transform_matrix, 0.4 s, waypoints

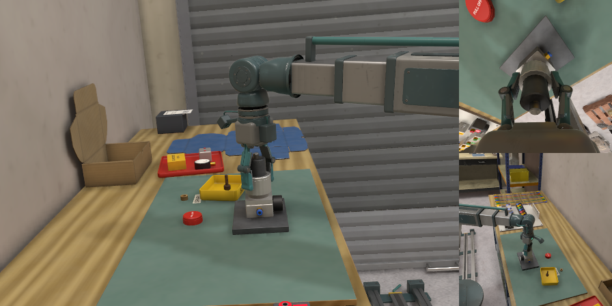R 579 -291 101, 0 0 -100, -65 -76 0, 55. Camera 557 742 447, 7 -96 -26, -100 -5 -8
matrix: 0.756 -0.655 0.003 0.579 -0.655 -0.756 0.000 -0.291 0.002 -0.002 -1.000 0.101; gripper: 0.055

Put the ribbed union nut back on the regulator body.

matrix: 0.142 -0.990 0.002 0.579 -0.990 -0.142 -0.002 -0.291 0.003 -0.002 -1.000 0.099; gripper: 0.045
